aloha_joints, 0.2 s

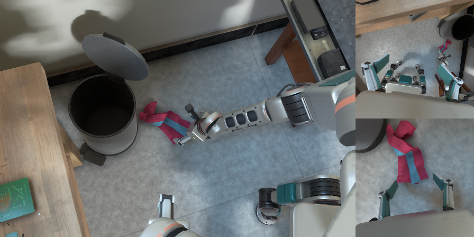R joints 46 21 -29 44 7 -27 69, 484 -452 50, 31 -18 -94, -49 -87 0, 110. L joints 163 9 -101 101 143 -95 116, 571 -15 768, 0 0 -100, 0 -100 0, 144. Torso joints 24. Camera 605 -44 1497, -6 -29 -95, -99 -9 9
[2.839, 0.158, -1.761, 1.765, 2.494, -1.659, 2.025, 1.00, 0.810, 0.371, -0.514, 0.764, 0.116, -0.463, 1.209, 0.76, 0.024]

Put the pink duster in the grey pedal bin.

[2.839, 0.158, -1.761, 1.764, 2.495, -1.659, 2.025, 1.00, 0.955, 0.286, -0.548, 0.431, 0.039, -0.265, 1.169, 0.76, 0.024]
